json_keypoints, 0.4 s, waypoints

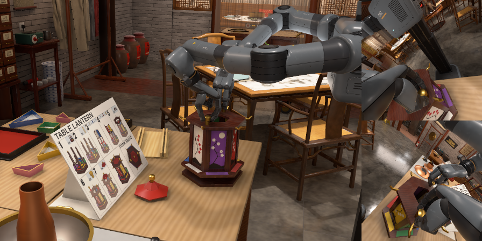R 492 -15 257, 0 -1 -100, 15 99 -1, 16, tips 17 30 123, 25 63 125, 6 63 124, -14 43 56. L 525 155 259, 0 -1 -100, 85 52 -1, 16, tips 17 -30 123, 25 -63 124, 6 -63 125, -14 -43 56. Base. Camera 287 1459 712, 23 -91 -33, -97 -26 3
{"right": {"points": [493.0, -14.4, 377.4, 489.7, -33.1, 257.5, 495.3, 2.9, 257.3], "thumb": [17.4, 30.0, 123.1], "index": [24.9, 62.8, 124.6], "middle": [5.6, 63.2, 124.2], "ring": [-13.6, 42.9, 56.0]}, "left": {"points": [525.3, 156.0, 378.8, 540.3, 164.6, 258.7, 509.4, 145.8, 259.0], "thumb": [17.2, -30.3, 123.2], "index": [24.9, -62.5, 123.9], "middle": [5.6, -63.4, 124.6], "ring": [-13.5, -42.6, 56.4]}, "base": [0.0, 0.0, 0.000]}

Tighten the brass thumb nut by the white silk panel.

{"right": {"points": [492.4, -14.9, 377.3, 485.9, -24.4, 257.4, 498.1, -6.5, 257.2], "thumb": [21.8, 62.8, 109.0], "index": [23.9, 44.7, 117.6], "middle": [5.6, 45.8, 116.4], "ring": [-13.4, 42.5, 56.4]}, "left": {"points": [525.3, 154.8, 379.6, 535.1, 157.0, 259.6, 514.6, 151.9, 259.7], "thumb": [21.2, -64.3, 108.2], "index": [23.9, -47.5, 118.0], "middle": [5.6, -45.4, 115.7], "ring": [-13.4, -42.4, 56.6]}}
